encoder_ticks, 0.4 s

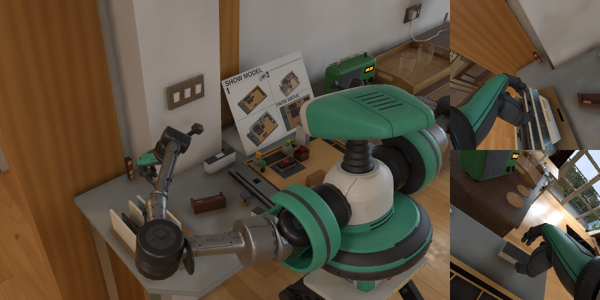R joints 110 90 -106 104 53 -93 103, 433 -567 84, 0 0 -100, 3 -100 0, 48, tips 15 15 124, 24 78 125, 6 78 125, -10 41 66, -21 39 60. L joints 124 72 -102 118 71 -76 59, 524 280 204, 0 0 -100, -98 -18 0, 42, tips 15 -18 124, 24 -75 125, 6 -75 125, -10 -40 66, -21 -39 60. Torso joints 202. Base. Camera -405 777 1070, 63 -50 -59, -63 -77 -1
3296,3069,847,3228,2646,995,3221,48,15,15,124,24,78,125,6,78,125,-10,41,66,-21,39,60,3462,2865,884,3388,2853,1187,2716,42,15,-18,124,24,-75,125,6,-75,125,-10,-40,66,-21,-39,60,202,0,0,2048

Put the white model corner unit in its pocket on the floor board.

3257,3057,827,3217,2637,1036,3258,33,15,22,124,24,70,125,6,69,125,-10,41,65,-21,39,60,3462,2865,884,3388,2853,1187,2715,42,15,-19,124,24,-75,125,6,-76,125,-10,-40,66,-21,-39,60,202,0,0,2048
